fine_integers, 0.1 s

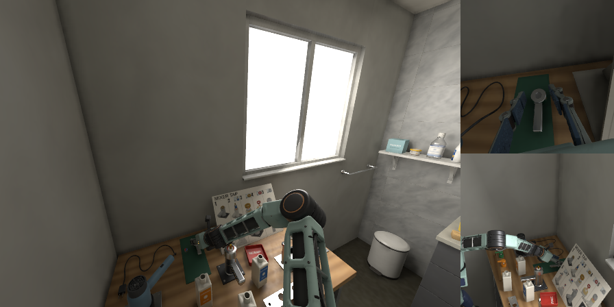R 704 13 72, 75 19 -64, 23 -97 -2, 55. Base. Camera 7 101 728, 90 -35 -26, -36 -93 0
70392,1255,7224,-27250,-3092,-12750,5516,0,0,0

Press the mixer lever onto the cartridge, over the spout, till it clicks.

70428,1348,7124,-27253,-3102,-12748,5515,15,1,0
